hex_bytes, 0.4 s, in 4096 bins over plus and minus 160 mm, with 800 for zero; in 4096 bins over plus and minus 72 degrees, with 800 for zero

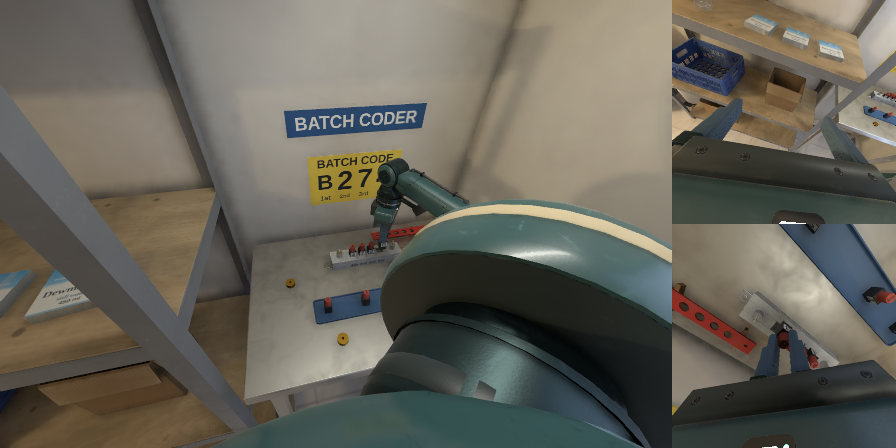R 143 487 543, 1 100 -1, -41 -1 -91, 14. L -436 244 -200, -30 49 81, 93 -2 36, 110. Base. Head -49 39. Camera 595, 0 63 78, 100 0 0

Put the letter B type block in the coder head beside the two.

7B37648FB825764812FFF800800800800800800000800800800800800
